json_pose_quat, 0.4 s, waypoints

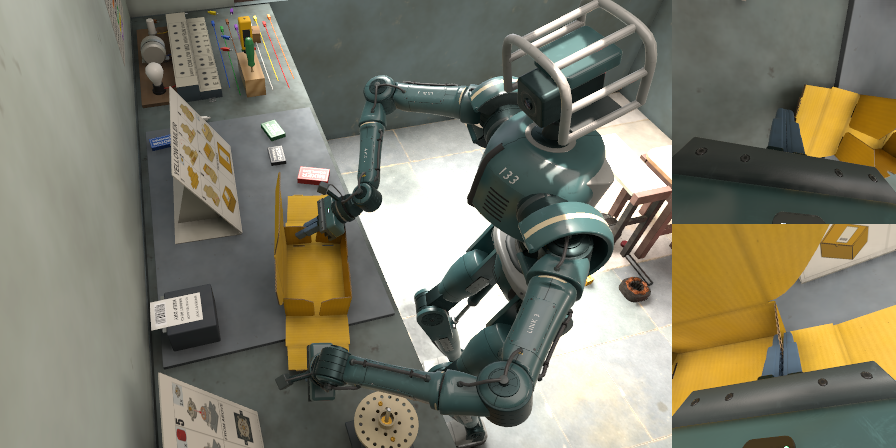R 550 -101 66, 82 2 -58, 2 -100 -1, 2. L 540 298 44, 21 -37 -91, -1 -93 37, 0. Base. Camera 545 846 1148, -6 -67 -74, -100 7 2
{"right": {"position": [0.550, -0.101, 0.066], "rotation": [0.007, -0.888, -0.005, -0.460], "gripper": 0.002}, "left": {"position": [0.540, 0.298, 0.044], "rotation": [0.190, 0.976, 0.013, 0.104], "gripper": 0.000}, "base": [0.000, 0.000, 0.000]}

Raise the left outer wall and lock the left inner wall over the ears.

{"right": {"position": [0.547, -0.102, 0.053], "rotation": [0.005, -0.879, -0.006, -0.476], "gripper": 0.000}, "left": {"position": [0.532, 0.234, 0.034], "rotation": [0.229, 0.968, 0.017, 0.103]}, "base": [0.000, 0.000, 0.001]}
